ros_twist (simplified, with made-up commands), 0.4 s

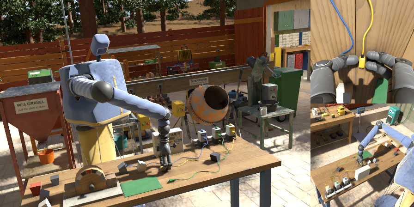R 705 -99 7, -5 -6 -100, 85 -53 -1, 19, tips 0 -21 158, 15 20 160, -15 20 160. Base. Camera 1750 -1281 852, -65 72 -25, 75 65 -9

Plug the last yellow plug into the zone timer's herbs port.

twist: {linear: {x: -0.001, y: -0.001, z: -0.011}, angular: {x: 0.00, y: 0.00, z: 0.00}}
gripper: {position: 0.009}
thumb: {thumb_x: 0.000, thumb_y: 0.002, thumb_z: 0.000}
index: {index_x: 0.000, index_y: -0.015, index_z: -0.001}
middle: {middle_x: 0.000, middle_y: -0.007, middle_z: 0.000}
cmd_vel: {linear: {x: 0.000, y: 0.000}, angular: {z: 0.000}}
